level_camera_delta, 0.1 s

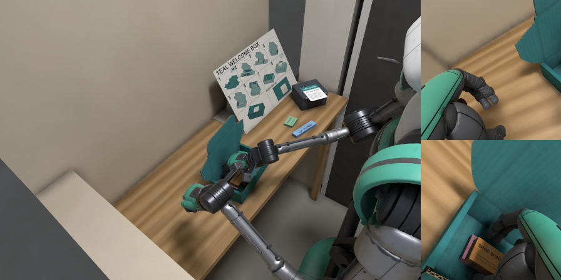R -13 879 675, -4 100 4, -83 -5 56, 53, tips 15 12 124, 23 81 125, 6 81 125, -10 41 63, -22 39 57. L -110 764 495, 9 99 11, 77 0 -63, 32, tips 15 -24 124, 23 -71 126, 6 -71 125, -10 -40 66, -22 -39 59. Base. Camera 910, -9 70 71, 99 13 0

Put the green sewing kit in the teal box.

R501485500500500500499t500500500i500500500m500501500r500500503l501500502 L500500500500500500501t500500500i500500500m500500500r500500500l500500499
